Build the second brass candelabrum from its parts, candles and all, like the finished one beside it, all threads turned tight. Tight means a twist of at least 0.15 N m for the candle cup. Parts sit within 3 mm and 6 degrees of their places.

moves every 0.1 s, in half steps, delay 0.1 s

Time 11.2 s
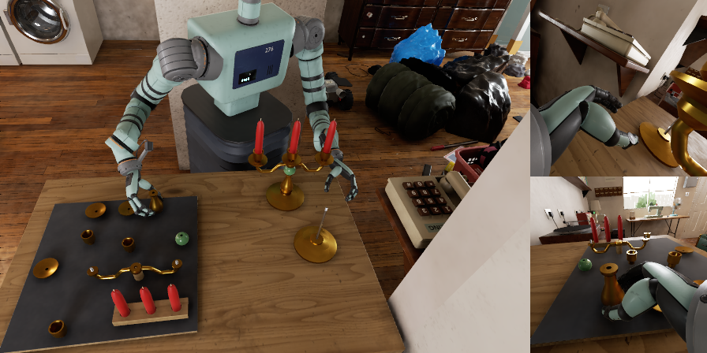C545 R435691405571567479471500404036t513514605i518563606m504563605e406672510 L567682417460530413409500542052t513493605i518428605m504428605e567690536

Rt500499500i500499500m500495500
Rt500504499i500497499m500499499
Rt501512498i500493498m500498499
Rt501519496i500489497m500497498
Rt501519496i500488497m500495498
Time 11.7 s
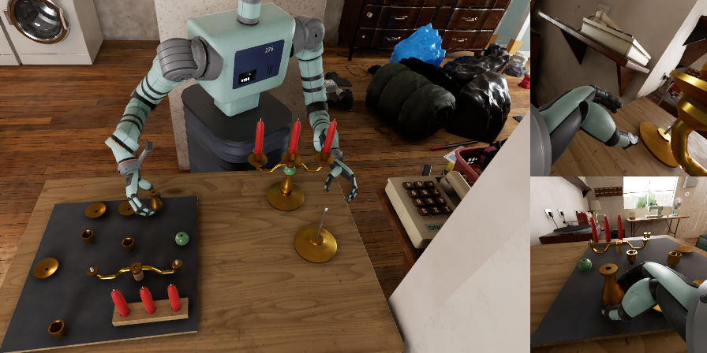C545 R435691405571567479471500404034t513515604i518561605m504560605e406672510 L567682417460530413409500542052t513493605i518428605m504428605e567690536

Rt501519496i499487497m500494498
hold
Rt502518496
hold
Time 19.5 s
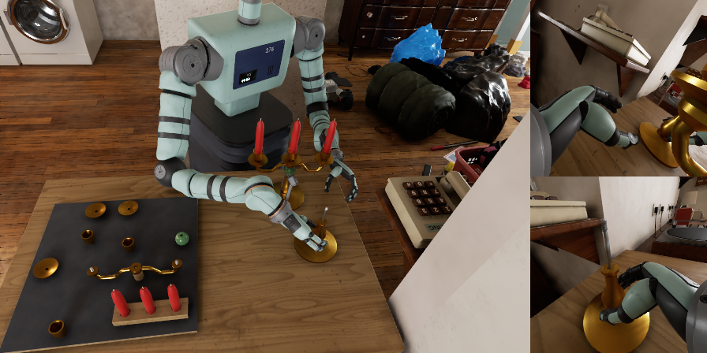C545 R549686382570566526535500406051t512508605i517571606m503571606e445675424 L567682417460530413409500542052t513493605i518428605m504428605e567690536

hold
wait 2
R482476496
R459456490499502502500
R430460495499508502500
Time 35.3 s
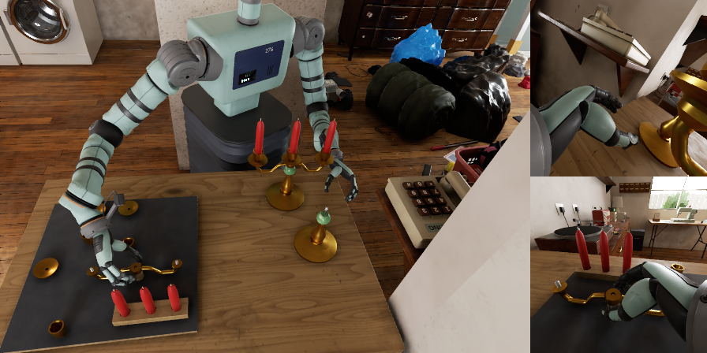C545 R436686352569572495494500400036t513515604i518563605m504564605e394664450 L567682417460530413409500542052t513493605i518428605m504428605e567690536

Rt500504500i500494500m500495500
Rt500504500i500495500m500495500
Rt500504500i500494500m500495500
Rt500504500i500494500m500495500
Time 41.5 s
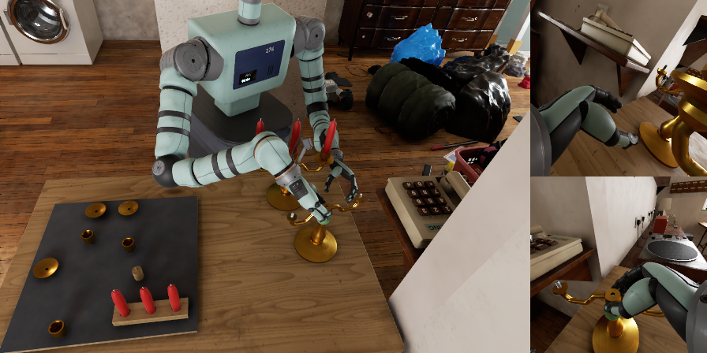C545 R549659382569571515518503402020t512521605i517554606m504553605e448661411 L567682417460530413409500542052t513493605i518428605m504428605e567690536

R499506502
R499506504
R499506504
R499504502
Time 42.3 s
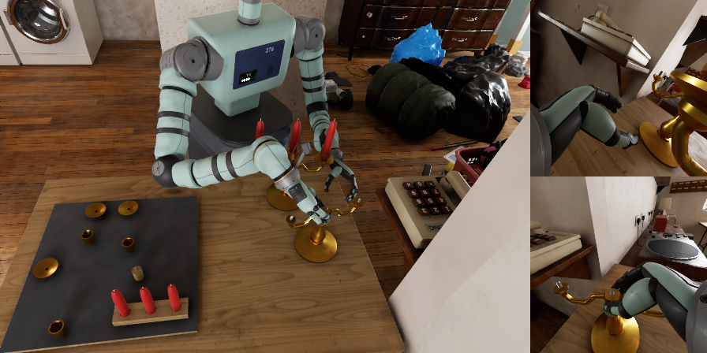C545 R548662382569571515518503402020t513521605i517554606m503553605e448662412 L567682417460530413409500542052t513493605i518428605m504428605e567690536

hold
hold
hold
hold
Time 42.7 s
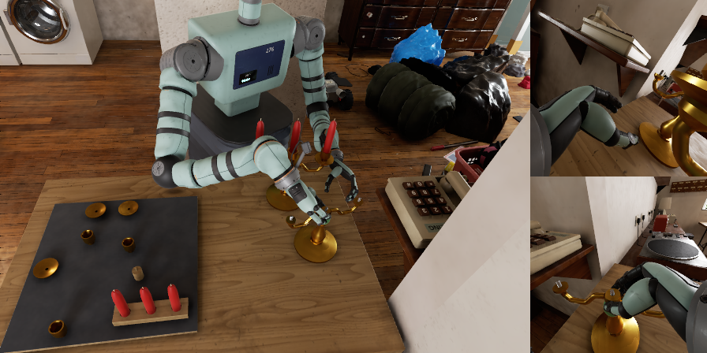C545 R548662382569571515518503402020t513521605i517554606m503553605e448662412 L567682417460530413409500542052t513493605i518428605m504428605e567690536

R501498503497500501500
R501500503496500501500
hold
hold
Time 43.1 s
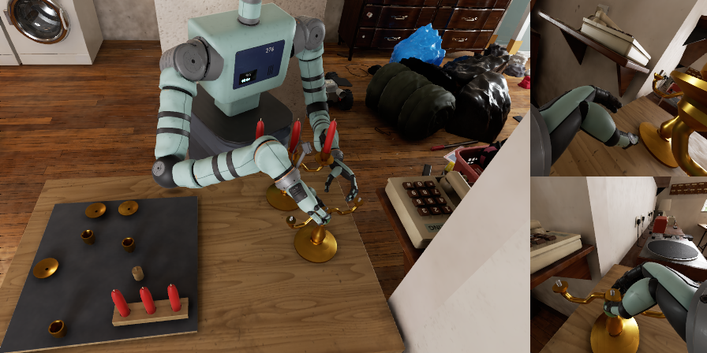C545 R549662382569571513518501402020t513521605i517554606m503553605e448663412 L567682417460530413409500542052t513493605i518428605m504428605e567690536

R501500503t502518495i500487496m500495498
Rt501506499i500496499m500498500
Rt500499500i500501500m500501500
Rt500499500i499502500m500501500
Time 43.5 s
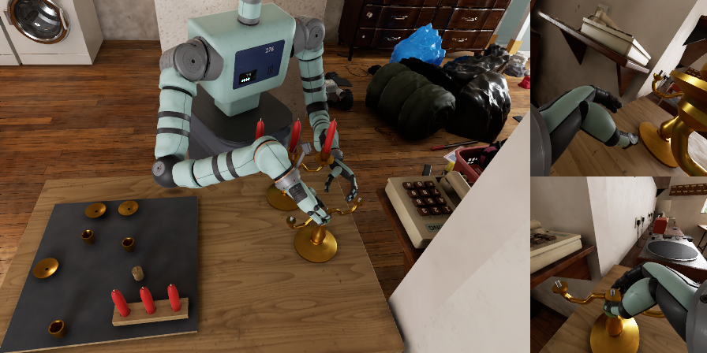C545 R549662382569571513518501402020t513521605i518554606m503553605e448663413 L567682417460530413409500542052t513493605i518428605m504428605e567690536

Rt500499500i500502500m500502500
Rt500498500i500502500m500503500
Rt501495500i500506500m500507500
Rt501491499i500509499m500511499
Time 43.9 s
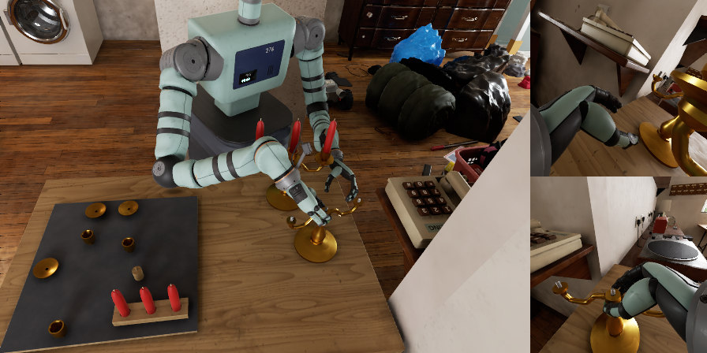C545 R549663382569571513518501402025t512518605i518557606m503555606e448663413 L567682417460530413409500542052t513493605i518428605m504428605e567690536

Rt500495500m500509500
hold
hold
Rt500501500
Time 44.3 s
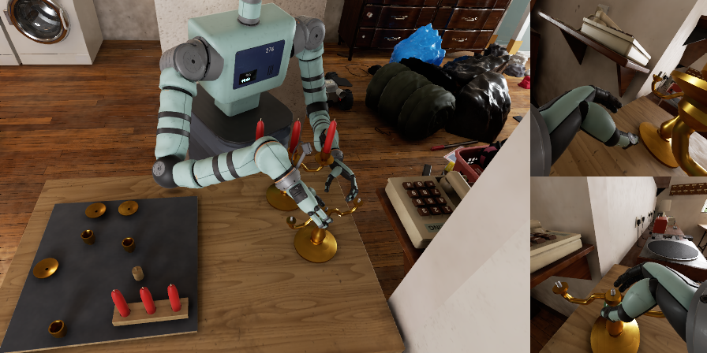C545 R549663382569571513518501402041t513512605i518565605m503565605e448663413 L567682417460530413409500542052t513493605i518428605m504428605e567690536

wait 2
R481476500t500495500i500505500m500505500
R459458497499502502500t500490500i500510500m500511500
R431466487499512502500t500488500i500512500m500512500
R408486479500522500500
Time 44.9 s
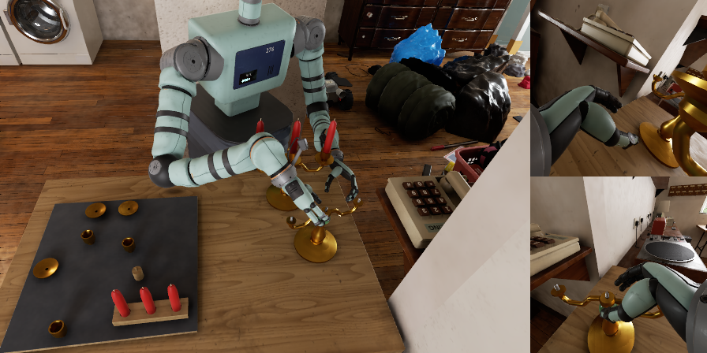C545 R545658381568572513517501402048t513509605i518570605m503570605e445661411 L567682417460530413409500542052t513493605i518428605m504428605e567690536

R398500476500526500500
R397508473500528500500
R397512473501530503500
R396512475501532503500
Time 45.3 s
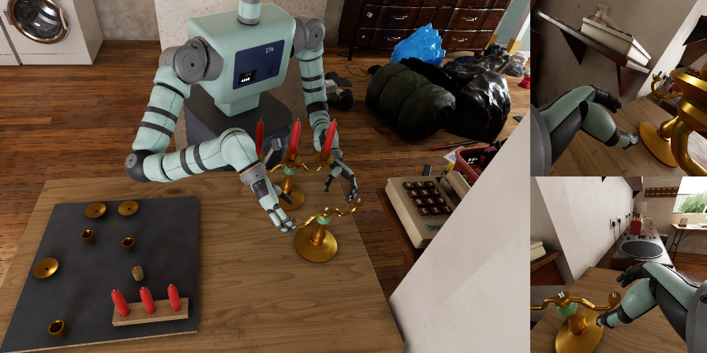C545 R523658375570572500499501400065t513501605i518578605m503578605e428660415 L567682417460530413409500542052t513493605i518428605m504428605e567690536

R397512480499532502500
R394514483499532502500
R393514487499532502500
R393512491499532502500
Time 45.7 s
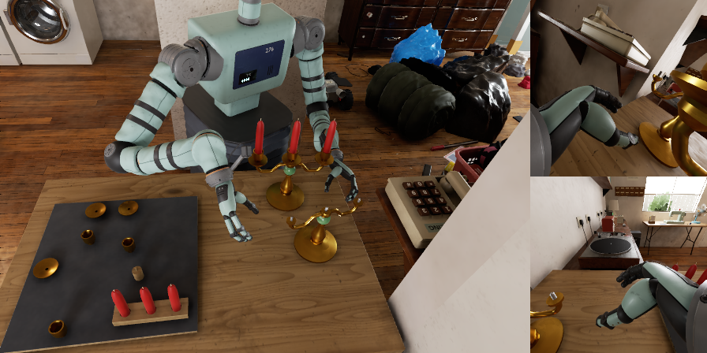C545 R500661369567573484476501403065t513500605i518578605m503578605e413660423 L567682417460530413409500542052t513493605i518428605m504428605e567690536

R394512496501532503500
R393514497502532501500
R392514501499532502500
R392514506499532502500e455498563
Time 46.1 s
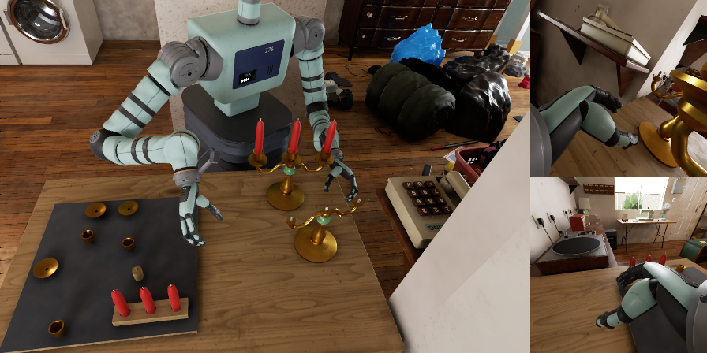C545 R477664367561573470454502411065t513500605i518578605m503578605e400660435 L567682417460530413409500542052t513493605i518428605m504428605e567690536

R392512506499532502500
R392512506499532502500
R392514508501532503500
R392514508501532503500
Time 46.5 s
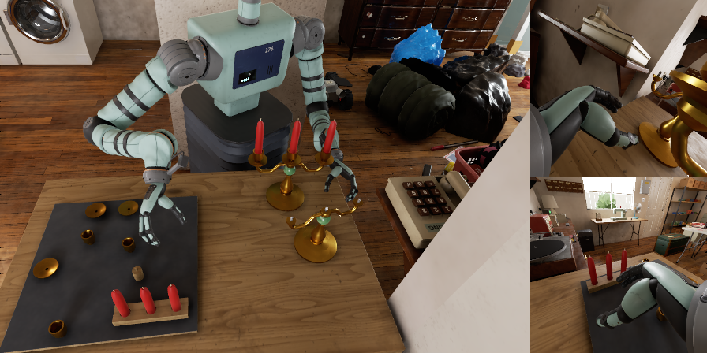C545 R453668367552573456435501424065t513500605i518578605m503578605e391660449 L567682417460530413409500542052t513493605i518428605m504428605e567690536

R392514506499532502500e481500555
R392514506499532502500e484498552
R392514508499532502500e490500547
R392514508501532503500e492500542
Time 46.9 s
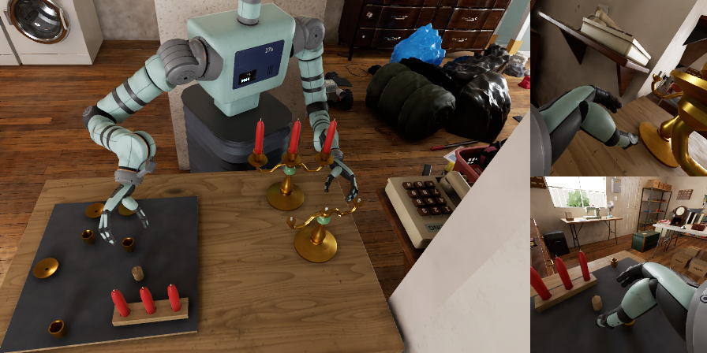C545 R429671367540574446419501441065t513500605i518578605m503578605e387660462 L567682417460530413409500542052t513493605i518428605m504428605e567690536

R392514506501534503500e495502534
R392514506500534500500e497502528
R392514506500532500500e498502525
R394514506501532503500e500502519
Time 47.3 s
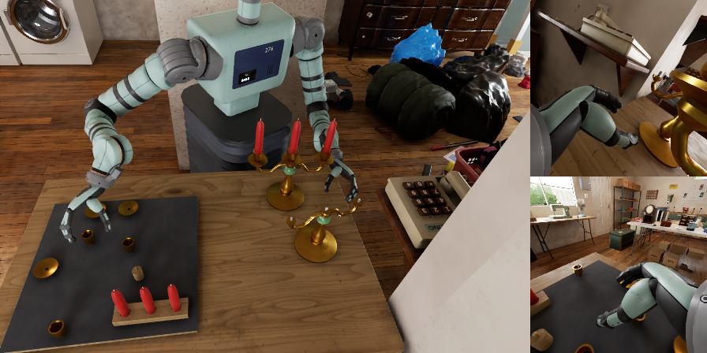C545 R405674368526574438408501462065t513500605i518578605m503578605e385660470 L567682417460530413409500542052t513493605i518428605m504428605e567690536

R397518505499532502500e503504510
R404524501499528502500e503506503
R439534492501518503500e507510492
R475536487499510502500e511512487
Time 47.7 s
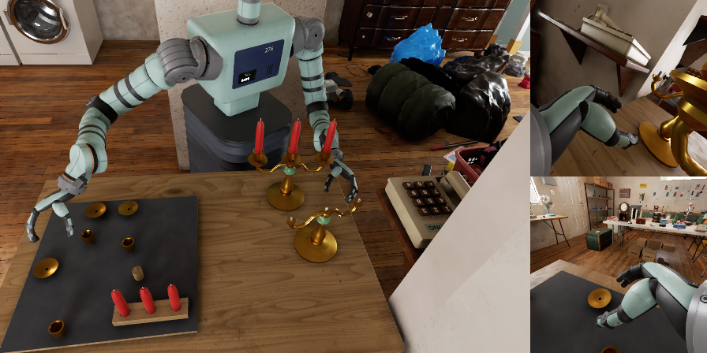C545 R383679368512575435402500483066t513500605i518578605m503578605e385660472 L567682417460530413409500542052t513493605i518428605m504428605e567690536

R494524492e507510492
Re503504497
hold
hold
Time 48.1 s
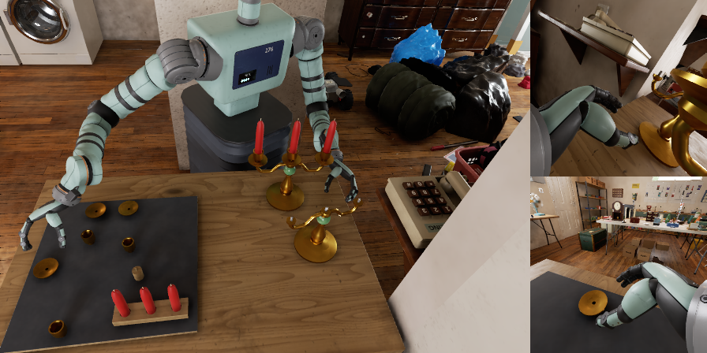C545 R379685365508575434401500487066t513500605i518579605m503578605e387662471 L567682417460530413409500542052t513493605i518428605m504428605e567690536

hold
Rt500499500i499502500m500496499
Rt500495500i498505500m500481493
Rt500492499i496508499m501463475
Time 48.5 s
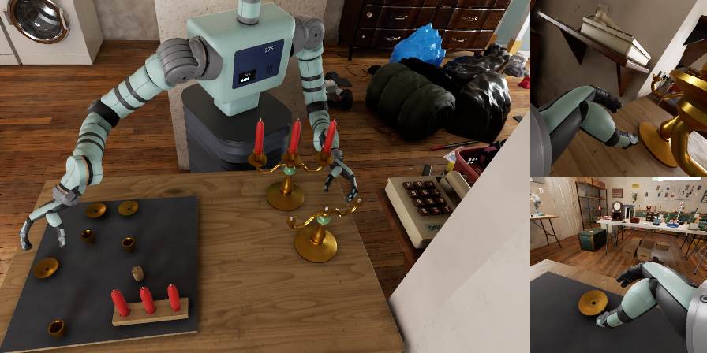C545 R379685365508575434401500487066t513500605i517580605m503576605e387662471 L567682417460530413409500542052t513493605i518428605m504428605e567689536

Rt500491499i496508499m502464462
Rm501478465
Rt500496499
hold
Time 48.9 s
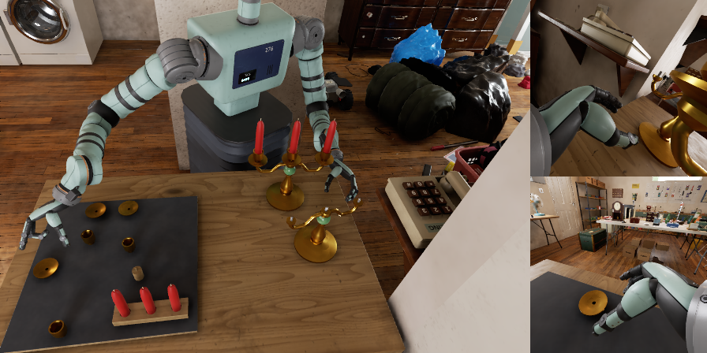C545 R379684365508575434401500487060t513490604i513589604m505538567e387662471 L567682417460530413409500542052t513493605i518428605m504428605e567689536

Rm501499497
R500498500t500507501i500498501
R503508486t500509501i500492501
R506520475503498499500t500509501i500490501
R507524468t500502501i500496501
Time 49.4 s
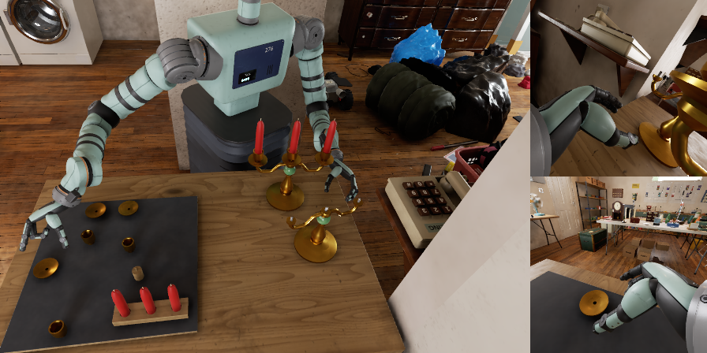C545 R380686364508575434401500487054t513495604i513586605m506536562e387662469 L567682417460530413409500542052t513493605i518428605m504428605e567689536

R507524468500500500500t500508501i500493501m500500499
R504520476t500502500i500499500m499500500
R503512484t500507500i500492500
R502504494t500512500i500487500m500500498
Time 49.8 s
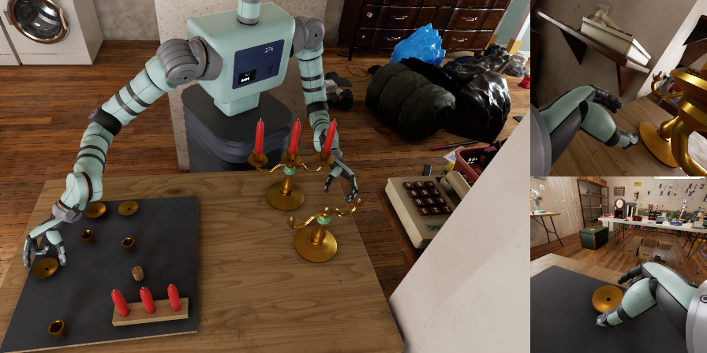C545 R381692357509575435401500486042t513502605i513577606m505536562e390664463 L567682417460530413409500542052t513493605i518428605m504428605e567689536

R500498500t501519499i501480499m500500497
Rt500495499i500506499m500500501
Rt500490499i500511499m500500502
R501496503t500489499i500512499
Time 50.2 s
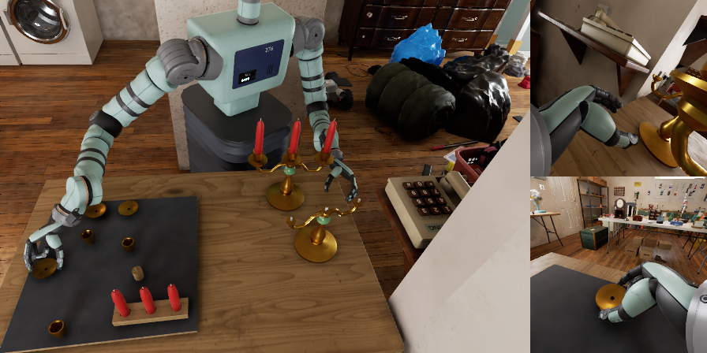C545 R381693356509575435401500486032t513508605i513570606m505536560e390664462 L567682417460530413409500542052t513493605i518428605m504428605e567689536

Rt500500499i500499500
Rt500505500
R501496503
Rt500506500i500496500
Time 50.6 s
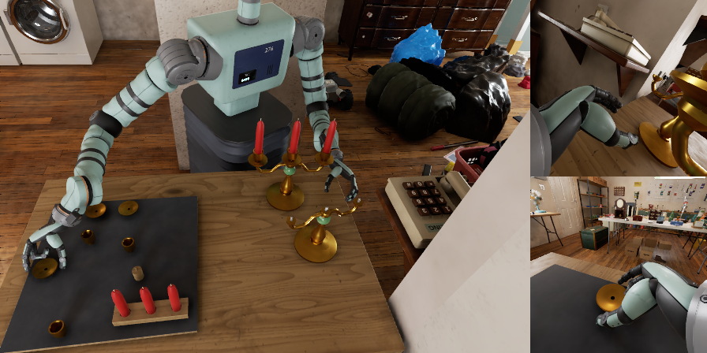C545 R381693356509575435401500486041t513502604i513576605m505536562e390664462 L567682417460530413409500542052t513493605i518428605m504428605e567689536

Rt500505500i500496500
Ri500496500
Rt500504500i500496500
Rt500499500i500501500
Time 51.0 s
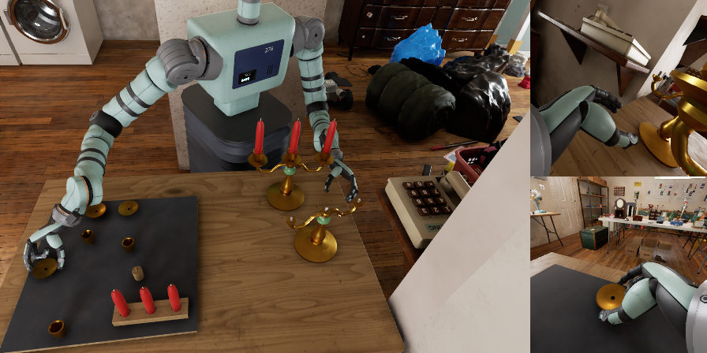C545 R381693356509575435401500486033t513508604i513571606m505536562e390664462 L567682417460530413409500542052t513493605i518428605m504428605e567689536

Rt500503500i500497500
Rt500507500i500492500m500500498
Rt500509500i500491500m500500497
Rt500509499i500490499
Rt501510499m500500497
R501494503i501491499m500500497
R501478503
R503456503m500500497e489486496
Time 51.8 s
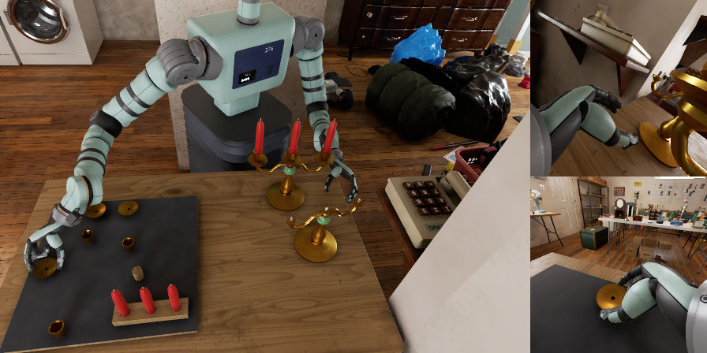C545 R381692356509575435401500486031t513509604i512570605m505537558e390664462 L567682417460530413409500542052t513493605i518428605m504428605e567689536

R521440505498494499500e486482497
R544432509498488499500e489486501
R569440513500480500500t500509499m500500498e493490502
R590456516500474500500e495494502
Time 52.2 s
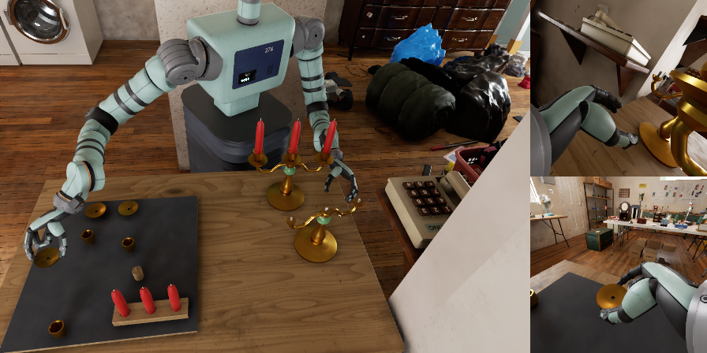C545 R388680357513575435402500480031t513510604i513570605m505537555e388662461 L567682417460530413409500542052t513493605i518428605m504428605e567690536

R598466516500472500500e498496499
R600468517500470500500m500501499e500498494
R600466517500470500500e499496489
R600468517501470498500e502496482
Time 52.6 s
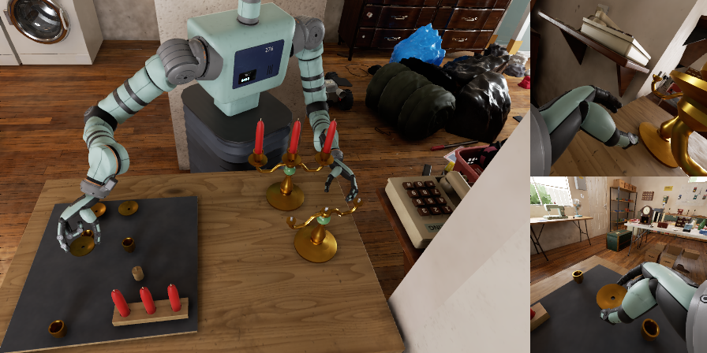C545 R410673360526575439408499460031t512509604i513570605m505537554e388661461 L567682417460530413409500542052t513493605i518428605m504428605e567689536

R600466515501470498500e502494475
R602466516500470500500e505492468
R602466516500470500500e507492462
R600468515501470498500e510492459
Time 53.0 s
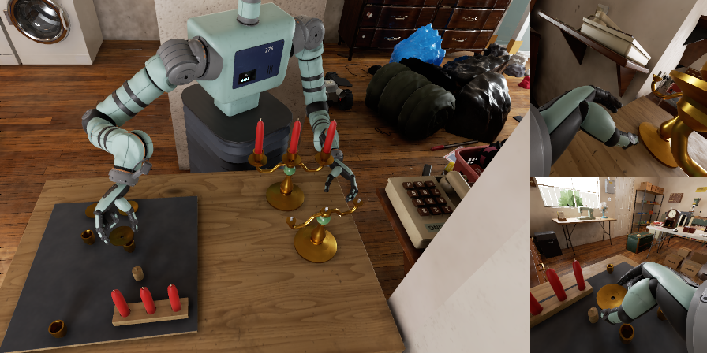C545 R432666364538575446419499441031t512509604i513570605m505537553e389660456 L567682417460530413409500542052t513493605i518428605m504428605e567689536

R602468516501470498500e512490451
R602468518500470500500
R602472516500468500500
R602472516501468498500
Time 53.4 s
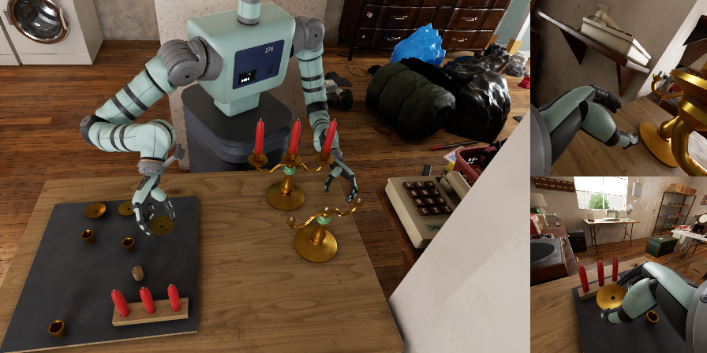C545 R454660367549575456434499425031t512509604i513570605m505537553e392657445 L567682417460530413409500542052t513493605i518428605m504428605e567690536

R604474516501470498500
R604476516499470497500
R605478515499468497500
R605478515500468500500
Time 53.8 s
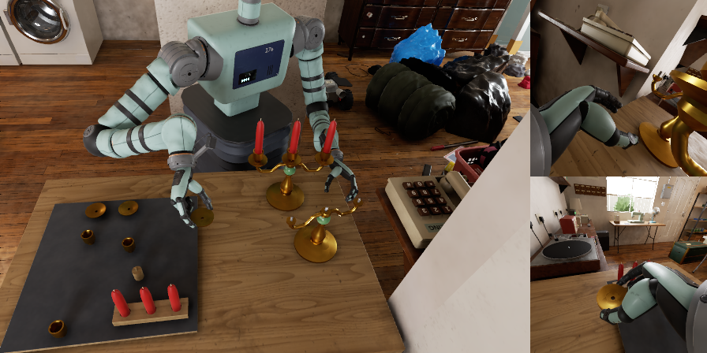C545 R477656371558575468453499412031t512509604i513570605m505537553e399655432 L567682417460530413409500542052t513493605i518428605m504428605e567690536

R604480516500470500500
R606482517501470498500
R607482515501468498500
R607482515501468498500
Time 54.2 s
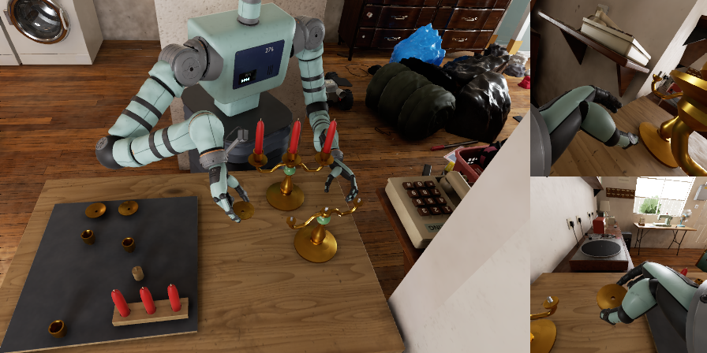C545 R500652374563576483474500403031t512509604i513570605m505537553e412654420 L567682417460530413409500542052t513493605i518428605m504428605e567690536

R607484515501470498500
R606484517500470500500
R606482517498468499500
R607482515499468497500
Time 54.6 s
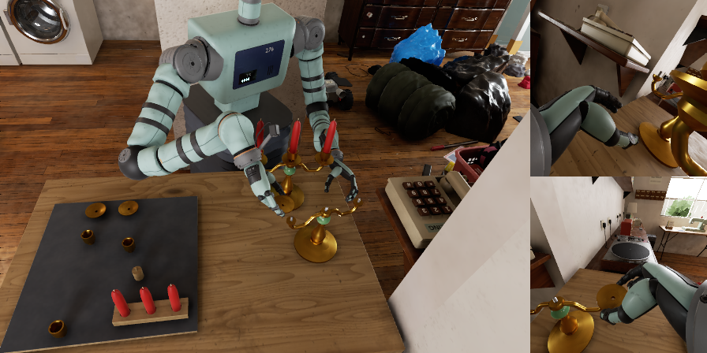C545 R523650378565576498497500400031t512509604i513570605m505537553e429654411 L567682417460530413409500542052t513493605i518428605m504428605e567690536

R605488515501472498500
R598494516501474498500
R572508512499482497500
R544520509498492499500
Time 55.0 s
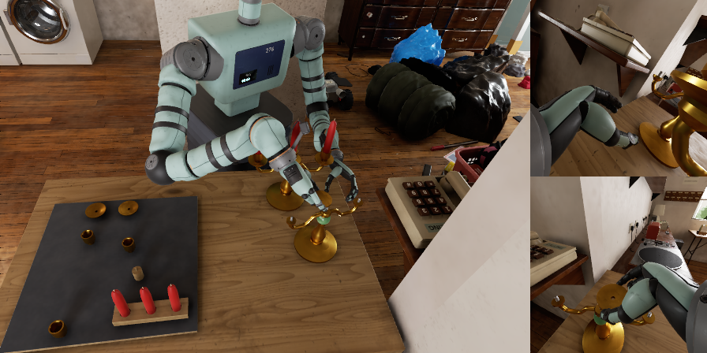C545 R545649381565576511517500401031t512509604i513570605m505537553e446653406 L567682417460530413409500542052t513493605i518428605m504428605e567690536

R521516505
hold
R499498502501500498500
hold
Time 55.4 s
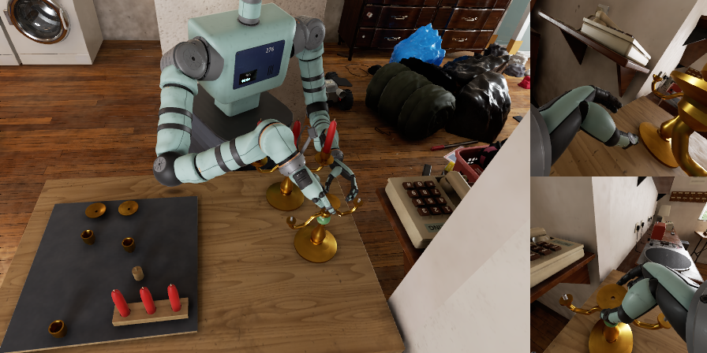C545 R549652382564576512519499402031t512509604i513570605m505537553e451655407 L567682417460530413409500542052t513493605i518428605m504428605e567690536

hold
R499502504
R499506504503500499500
R499506504503500497500
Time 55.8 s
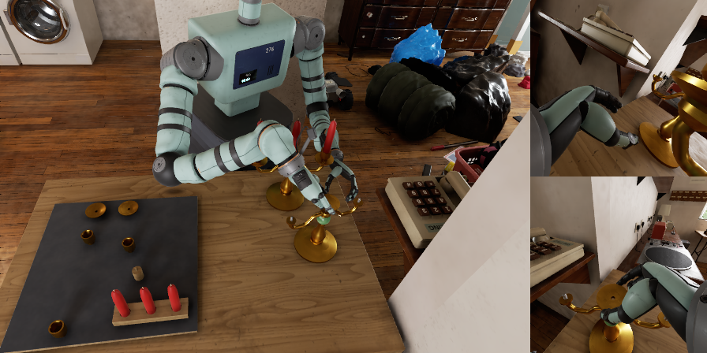C545 R549653382565575512519500402031t512509604i513570605m505537553e450655408 L567682417460530413409500542052t513493605i518428605m504428605e567690536

R499504504
R501504504
R501504504
R499502502
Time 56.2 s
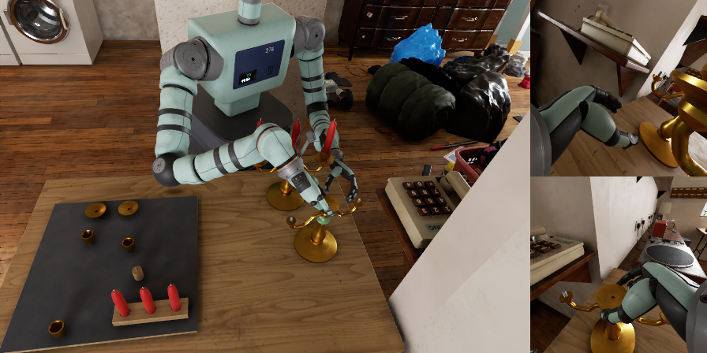C545 R549654382566574513519501402031t512509604i513570605m505537553e450657408 L567682417460530413409500542052t513493605i518428605m504428605e567690536

R499502502
R499502502
Rt501509500m500500499
hold
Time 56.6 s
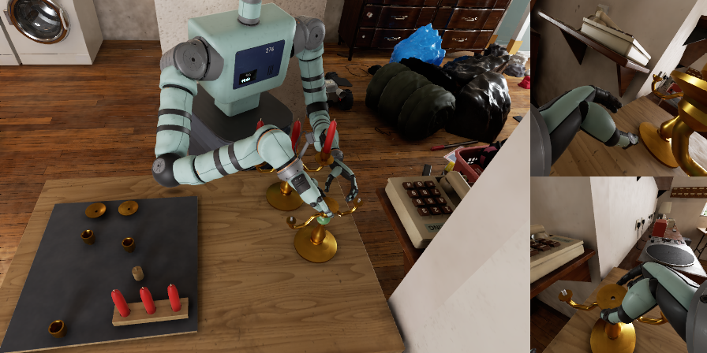C545 R549656382566574513519501402031t512509604i513570605m505537553e449657409 L567682417460530413409500542052t513493605i518428605m504428605e567690536

hold
hold
R499498502
R499502502
